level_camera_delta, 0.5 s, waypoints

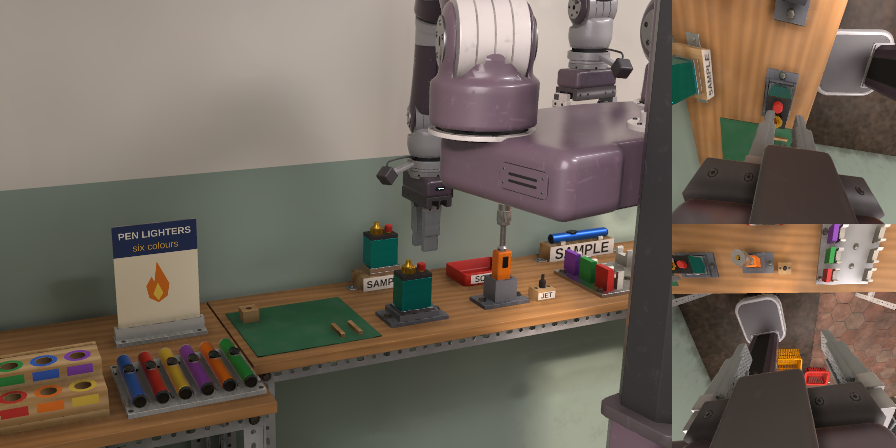R 425 283 1482, 0 100 0, 84 0 54, 94. L 157 462 1471, 0 100 0, 38 1 -92, 25. Base. Camera 1408, 0 28 96, 100 0 0

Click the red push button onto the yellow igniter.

R500500499500500500500 L523463445500500500500 B500500500
